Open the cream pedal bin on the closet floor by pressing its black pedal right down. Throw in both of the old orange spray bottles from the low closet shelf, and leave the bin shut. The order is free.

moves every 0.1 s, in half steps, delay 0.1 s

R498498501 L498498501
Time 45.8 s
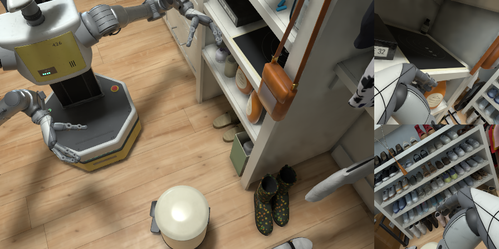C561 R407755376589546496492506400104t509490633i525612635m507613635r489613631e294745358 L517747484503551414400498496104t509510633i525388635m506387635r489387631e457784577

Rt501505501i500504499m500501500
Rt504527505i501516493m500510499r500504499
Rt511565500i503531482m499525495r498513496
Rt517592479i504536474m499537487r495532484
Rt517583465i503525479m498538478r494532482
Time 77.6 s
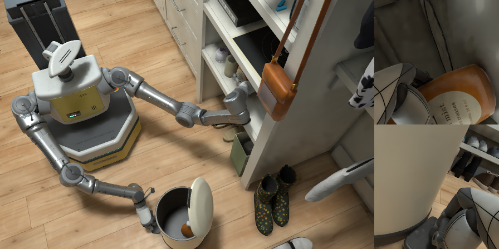C561 R455950348529595485522478405000t523548587i519552635m506547580r489543572e364856383 L568800485485531594401500484089t510502634i525398636m506396636r489396631e500843457

Ri499504501 Lt501496500i500505500m500504500r500505500
Lt501496500i500505500m500505500r500505500
Ri499505502 Lt501496500i500505500m500505500r500505500
Ri499504501 Lt501496500i500505500m500505500r500505500
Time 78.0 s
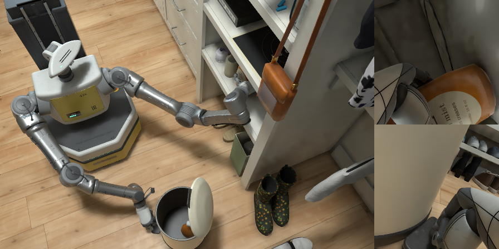C561 R455950348529595485522478405000t523548587i519552634m506547580r489543572e364856383 L568800485485531594401500484077t511497634i525404636m506402636r489403631e500843457

Lt501496500i500505500m500505500r500505500
Ri499503501 Lt501496500i500505500m500505500r500505500
Ri499504502 Lt501496500i500505500m500505500r500505500
Ri499503501 Lt501496500i500505500m500505500r500505500
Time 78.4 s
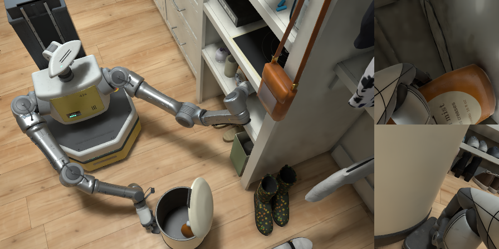C561 R455950348529595485522478405000t523548587i519552634m506547580r489543572e364856383 L568800485485531594401500484066t512492634i525411636m506408636r489409631e500843457

Lt501495500i500505500m500505500r500505500
Ri499504501 Lt500501500i499500500m500505500r500505500
Ri499506501 Lt500501500m500506500r500505500
Lm500506500r500505500
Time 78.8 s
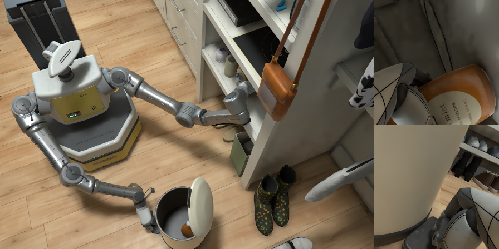C561 R455950348529595485522478405000t523548587i519551634m506547580r489543572e364856384 L568800485485531594401500484062t512491634i525412636m506414636r489415631e500843457

Lt500495500i500502500m500501499r500503500
Ri499507501 Lt501487500i500506500m500502499
Lt501479498i500510499m500504498r500502500
L499494496t501478498i500511499m500506499r500503499
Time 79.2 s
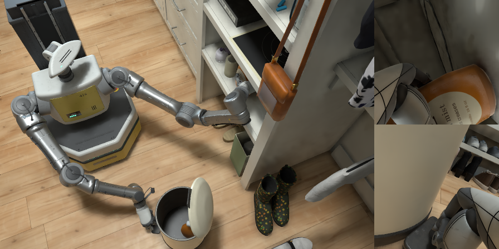C561 R455950348529595485522478405000t523548587i519551634m506547580r489543572e364856384 L568800485485531594401500484059t512490634i525413636m506415635r489417632e500843457

Ri498507502 L500486493t501478497i499512498m500508498r500504499
L498482491t501478497i499513498
Lt501478497
Lt501478498
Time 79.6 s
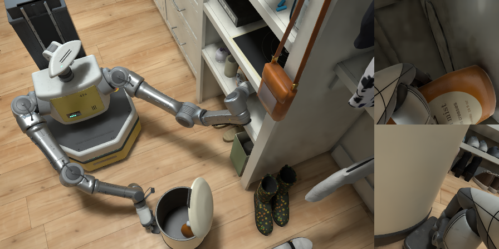C561 R455950348529595485522478405000t523548587i519552634m506547580r489543572e364856383 L568798484485531594401499484058t512489634i525414635m506416635r489418631e500841456

L498494501t501478498
Lt501478498m500507499
Lt501478497
L499496496t501477497
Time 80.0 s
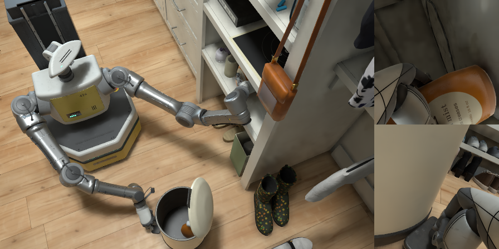C561 R455950348529595485522478405000t523548587i519552634m506547580r489543572e364856383 L568798484485531594401500484058t512489634i525414635m507416635r489418631e500841457

L498496477t501477497i499511499
L491494454t501478498
L475494431499506498500t501478498
L459494416499510498500t501478497i499512498
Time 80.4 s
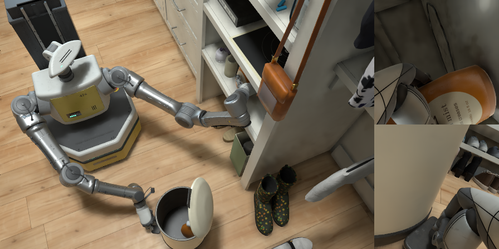C561 R455950348529595485522478405000t523548587i519552634m506547580r489543572e364856383 L567798478485531594401500485058t512489634i525414636m507416635r489418631e498839452

L441496409500516500500t501478497e455522441
L429496409500518500500t501478497e443528431
L423496408500520500500t501478498e438528431
L421496409500520500500t501478498e430522427
